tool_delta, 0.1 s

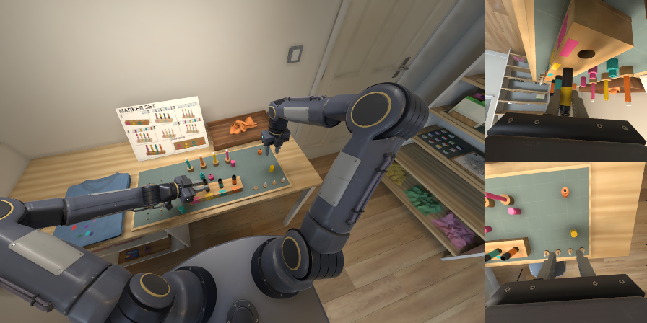R 134 558 487, 0 100 0, 96 0 28, 40. L -172 647 364, 72 51 48, -56 0 83, 21. Base. Camera 759, 0 79 61, 100 0 0

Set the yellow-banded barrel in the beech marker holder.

L504500502500500500496 B500500500
